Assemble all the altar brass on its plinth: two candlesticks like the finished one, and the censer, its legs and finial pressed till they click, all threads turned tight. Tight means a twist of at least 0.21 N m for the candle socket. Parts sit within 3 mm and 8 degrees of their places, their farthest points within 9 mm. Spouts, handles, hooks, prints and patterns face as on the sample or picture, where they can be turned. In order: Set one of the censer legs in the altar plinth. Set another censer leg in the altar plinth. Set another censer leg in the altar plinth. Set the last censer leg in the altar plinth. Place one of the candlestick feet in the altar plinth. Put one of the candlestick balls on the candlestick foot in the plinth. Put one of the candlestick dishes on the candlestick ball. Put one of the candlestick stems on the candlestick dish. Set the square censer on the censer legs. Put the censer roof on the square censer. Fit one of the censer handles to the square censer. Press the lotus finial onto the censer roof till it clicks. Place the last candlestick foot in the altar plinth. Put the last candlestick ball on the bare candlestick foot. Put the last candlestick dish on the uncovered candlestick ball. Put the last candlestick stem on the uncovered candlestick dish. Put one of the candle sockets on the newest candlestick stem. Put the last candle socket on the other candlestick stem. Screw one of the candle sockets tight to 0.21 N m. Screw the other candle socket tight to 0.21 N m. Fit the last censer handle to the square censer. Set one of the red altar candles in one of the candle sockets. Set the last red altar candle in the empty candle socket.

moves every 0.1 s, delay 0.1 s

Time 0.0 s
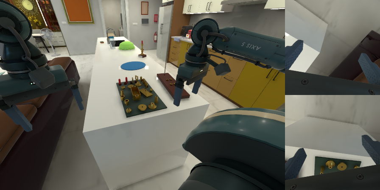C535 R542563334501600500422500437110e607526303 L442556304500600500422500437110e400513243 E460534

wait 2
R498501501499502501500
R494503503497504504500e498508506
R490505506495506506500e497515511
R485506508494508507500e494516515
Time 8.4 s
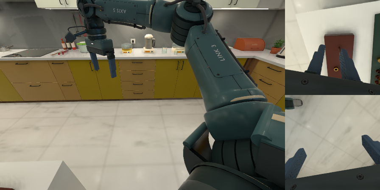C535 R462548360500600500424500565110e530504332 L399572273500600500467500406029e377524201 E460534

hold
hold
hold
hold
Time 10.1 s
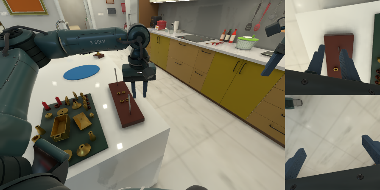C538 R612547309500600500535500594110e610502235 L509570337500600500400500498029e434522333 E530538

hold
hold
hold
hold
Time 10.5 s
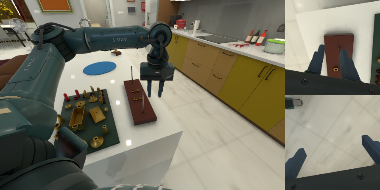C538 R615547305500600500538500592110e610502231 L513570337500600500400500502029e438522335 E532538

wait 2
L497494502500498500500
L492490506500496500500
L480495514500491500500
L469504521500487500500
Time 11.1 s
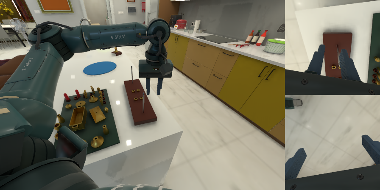C538 R614547305500600500538500592110e610502232 L509568340500600500400500495029e434522334 E532538

L463512525500484500500
L461515527500482500500
L460516528500481500500
L460516528500482500500e472510488
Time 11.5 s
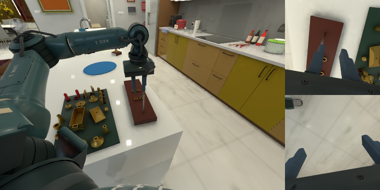C538 R615547305500600500538500592110e610502231 L490574353501600500406500467029e420528330 E532538

L460517528500482501500e475509488
L460517528501482501500e478508488
L460517528501482501500e479510488
L461516528500482500500
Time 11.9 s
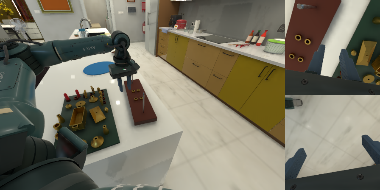C538 R615547305500600500538500592110e610502231 L474581365500600500417500444029e411532325 E532538

L460516527500482500500
L460516527500482500500
L461516528501482500500
L461516528501482501500
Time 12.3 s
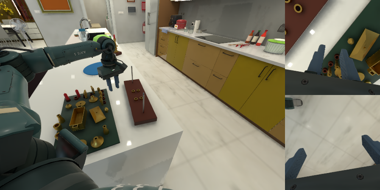C538 R615547305500600500538500592110e610502231 L459588375501600500433500426029e405536322 E532538

L461516528500482501500
L460517528500482500500
L460517527501482500500
L462516526501483501500
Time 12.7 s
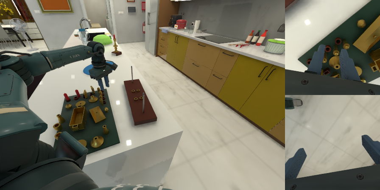C538 R615547305500600500538500592110e610502231 L442595387501600500455500411029e405538321 E532538

L470512521500486501500
L479508515500490500500e507498506
L490504508
L497500503
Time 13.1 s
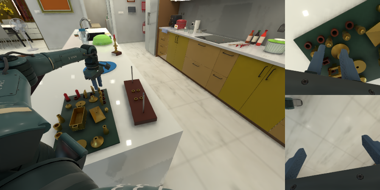C538 R615547305500600500538500592110e610502231 L432598394500600499469500405029e407538323 E532538

L500500500
hold
L500502500
L501508502
L503515504501499500500
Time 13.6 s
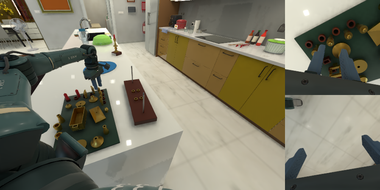C538 R615546305500600500538500592110e610502232 L432600394500600500469500405029e407538323 E532538

L502526504
L501532502
L500527500
L500516499
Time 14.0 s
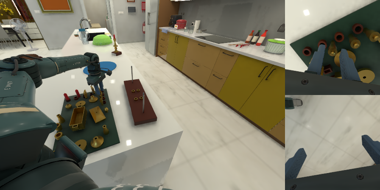C538 R615547305500600500538500593110e610502231 L433611395500600500470500405029e409541325 E532538

L500507500
L500502500
hold
L500499500500500500470
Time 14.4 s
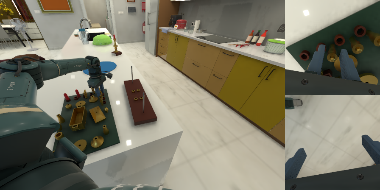C538 R615547305500600500538500592110e610502231 L433613395500600501470501405029e409542325 E532538

hold
hold
hold
L500499500
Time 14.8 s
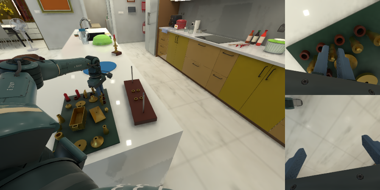C538 R615547305500600500538500592110e610502231 L433613395500600501470501405016e409542325 E532538

L500492500
L502483500
L510475498500502500500
L521473496500505500500
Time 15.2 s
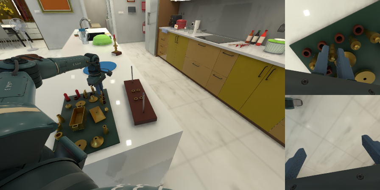C538 R615547305500600500538500592110e610502231 L435607395500600501469501405016e409540324 E532538

L536480494500509500500
L549488492500511500500
L554494490500512500500
L555496490500512500500e521494513
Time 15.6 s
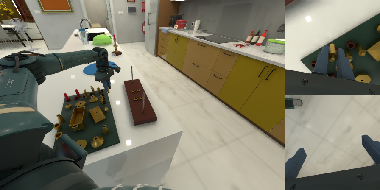C538 R615547305500600500538500592110e610502231 L453600391500600501455501411016e413538327 E532538

L555497490499513500500e525493514
L555496491500513500500e527495514
L555497490500512500500e529495513
L555497490500512500500e532497513
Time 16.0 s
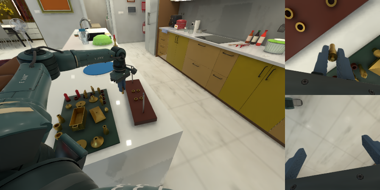C538 R615547305500600500538500592110e610502231 L476599387500600501440500420016e424536333 E532538

L554497491500512499500e533498512
L551499491500512499500
L537505493500509500500
L523510496500505500500
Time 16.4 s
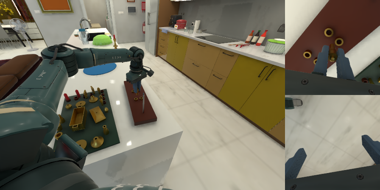C538 R614547305500600500538500593110e610502231 L497599383500600501427500431016e437536337 E532538

L509509499
L503503500500501499500
hold
hold
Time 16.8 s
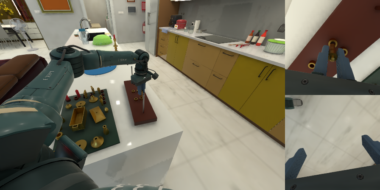C538 R615547305500600500538500592110e610502231 L499602383501600501426501433016e439537338 E532538

hold
L499502499500500501500
L499504499501500502500
L500505499
L500505500
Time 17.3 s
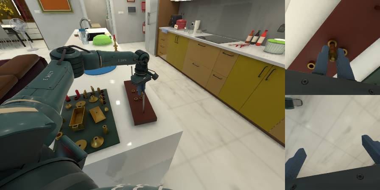C538 R615547305500600500538500592110e610502231 L499603383499600501426500433016e440537338 E532538

L500505500
L500505500
L500505500
L500506500
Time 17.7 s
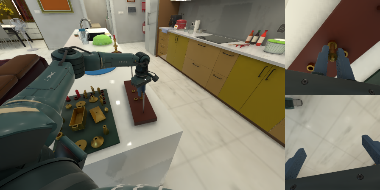C538 R615547305500600500538500592110e610502231 L499605383499600501426500433016e440538338 E532538

L500505500
L500505500
L500505500
L500507500
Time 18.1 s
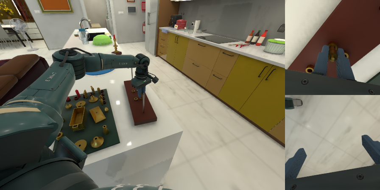C538 R615547305500600500538500592110e610502232 L499607383499600502426500433016e440539338 E532538

L500509500
L500510500
hold
hold
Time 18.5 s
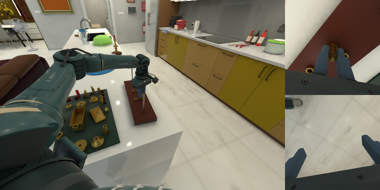C538 R615547305500600500538500592110e610502232 L499607383499600502426500433016e441539339 E532538

hold
L499506500
L500503500499500500510
L500502500
L500502500500500500500
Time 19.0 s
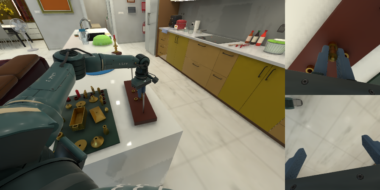C538 R615547305500600500538500592110e610502232 L499607383499600501426500433023e440539338 E532538

hold
L499498499
L500492500
L499484501
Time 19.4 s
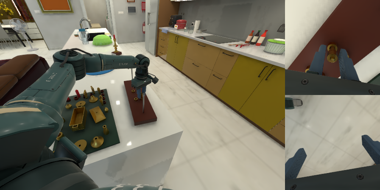C538 R615547305500600500538500592110e610502231 L499607383499600501426500433026e440539338 E532538

L493477502500498500500
L484475505500494500500
L470484509500489500500
L457495513500484500504
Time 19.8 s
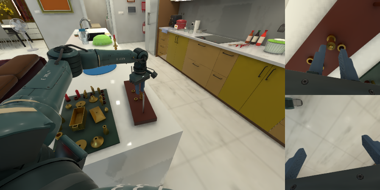C538 R614547305500600500538500593110e610502232 L492597385499600501432500427026e435536337 E532538

L449502515500482500500
L449504516500482500500e475501491
L450505515499482499500e478500491
L450505515500482499500
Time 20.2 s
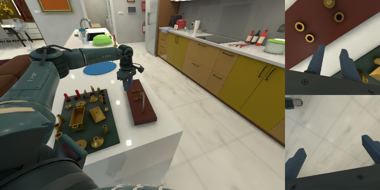C538 R615547305500600500538500592110e610502231 L471598391500600500454500411030e424536333 E532538

L449505515500481500500
L450505515500481500500
L450505516500482500500
L450504516500482500500
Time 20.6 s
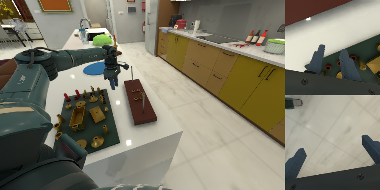C538 R615547305500600500538500592110e610502231 L452600397500600500476500403030e418538330 E532538

L450504515500482500500
L451505514500483500500
L461504512500486500500
L473503509500490500500
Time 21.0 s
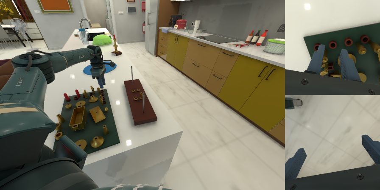C538 R615547305500600500538500593110e610502231 L432602403501600500502500400030e418540330 E532538

L487501505
L496500502501499501500
hold
L500500500
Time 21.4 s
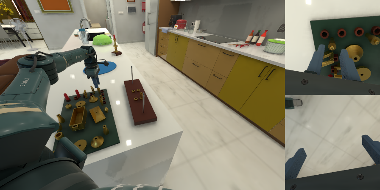C538 R615547305500600500538500592110e610502231 L427602405501600500508500400030e418540330 E532538

L500502500
L500506500
L500512500500499500500
L500519500
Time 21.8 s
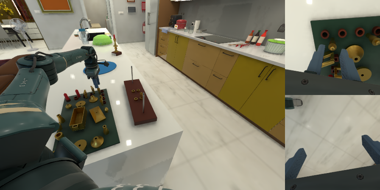C538 R615547305500600500538500592110e610502232 L427605405501600500508500400030e418541331 E532538

L500522500
L500518500
L500511500
L500505500
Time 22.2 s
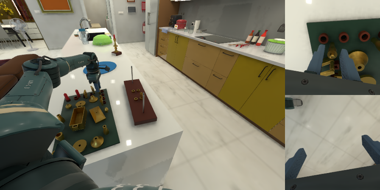C538 R615547305500600500538500592110e610502231 L427612405501600500509500400030e420544331 E532538

hold
hold
L500500500500500500470
hold
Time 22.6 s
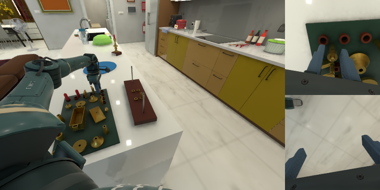C538 R615547305500600500538500592110e610502231 L427613405501600500509500400030e420545331 E532538

hold
hold
L500498500
L500491500
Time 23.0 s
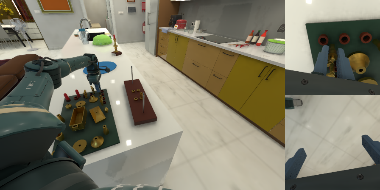C538 R615547305500600500538500592110e610502231 L427613405501600500509500400016e420545331 E532538

L502482499
L510475496500502500500
L521473492500504500500
L536480486500506500500e492487496
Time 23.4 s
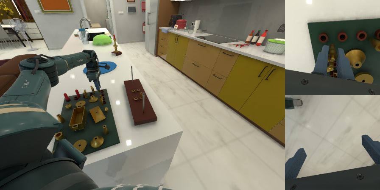C538 R615547305500600500538500592110e610502231 L431604404501600501506501400016e417541330 E532538

L547489482500508500500e495489497
L553494480499510500500
L553496480499510500500
L553496480500509500500
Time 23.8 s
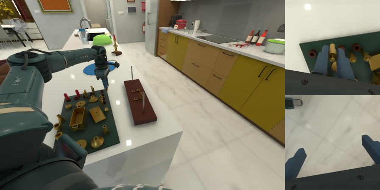C538 R614547305500600500538500592110e610502232 L449600397500600500495500400016e416537329 E532538

L553497480500509499500
L552497480500509499500
L552497480499509500500
L552497481500509500500e523495510
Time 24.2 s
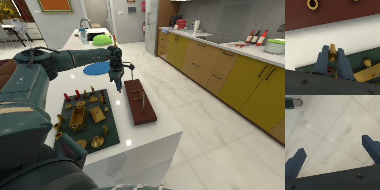C538 R615547305500600500538500592110e610502231 L471599388500600500481500402016e423536332 E532538

L550499482500509500500e524495509
L537505486500507499500e519498507
L523511491
L510509496500501499500
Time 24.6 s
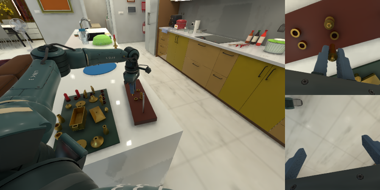C538 R615547305500600500538500592110e610502232 L490600381500600500470500405016e430535335 E532538

L503503499500501500500
hold
hold
hold
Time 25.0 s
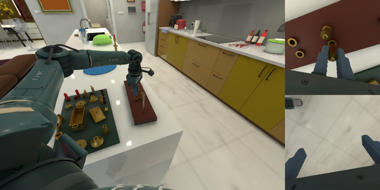C538 R614546305500600500538500592110e610502231 L491601381500600500469500405016e431536336 E532538

L499502501
L499504501
L499505501500500501500
L500505500
L500506500
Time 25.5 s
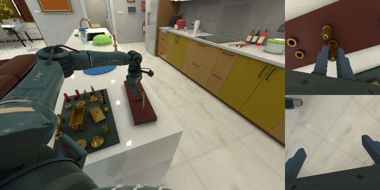C538 R615546305500600500538500593110e610502231 L491603381500600500469500405016e432536336 E532538

L500506500
L500505500
L500506500
L500505500
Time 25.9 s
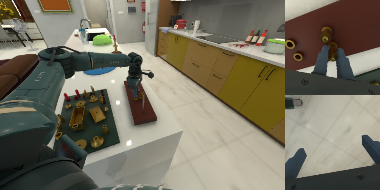C538 R615546305500600500538500592110e610502231 L491606381500600500469500405016e432537336 E532538

L500505500
L500505500
L500507500
L499509500
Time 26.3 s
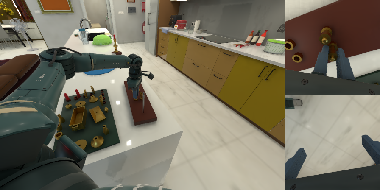C538 R615546305500600500538500592110e610502232 L491606381500600501470500405016e432538336 E532538

L499510500
hold
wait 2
L499506500
L499503500500500500510
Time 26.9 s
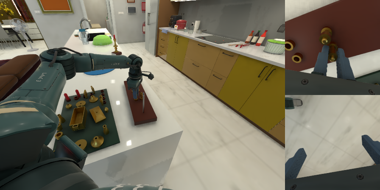C538 R615546305500600500538500592110e610502232 L491607381500600500470500405016e432538337 E532538

L499502500
hold
L501499500500500500500
R501501500500500500460 L501498500
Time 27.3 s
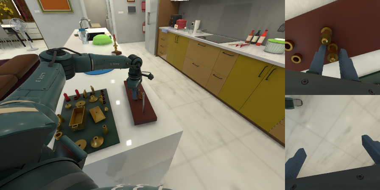C538 R615546305500600500538500592110e610502232 L491607381500600500470500405026e432538336 E532538

R504509499500498500460 L500494500
R509519498500496500460 L500488500
R516531496500493500460 L500478500
R520539495500492500460 L500472500
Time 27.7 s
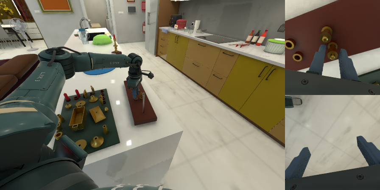C538 R617552304500600500534500594083e613505230 L491604381500600500470500405026e432536336 E532538

R517536495500493500460 L500474501
R512525497500495500460 L500481501
R506513499500497500500 L500490500
hold
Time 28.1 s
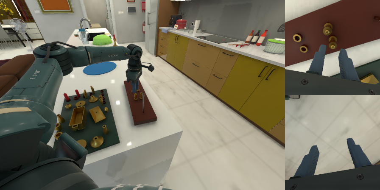C538 R623565303500600500525500597047e616511229 L491594381500600500470500405026e431533335 E532538

hold
R500499500
hold
hold
